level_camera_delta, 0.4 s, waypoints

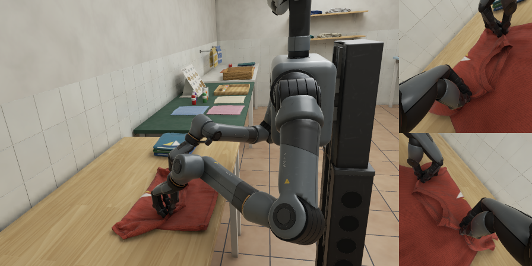R -117 536 1054, -5 100 -2, -96 -5 -28, 0, tips 17 40 125, 24 53 126, 6 50 125, -13 47 121. L -143 562 851, -1 100 1, 84 1 -54, 0, tips 14 -41 123, 24 -48 124, 6 -49 125, -13 -48 121. Base. Camera 586, -2 33 94, 100 7 0

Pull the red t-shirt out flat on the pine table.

Rt506541478i498475488m500489494r500500500 L496472502t507466482i498520489m500512493r500500500 B500500500
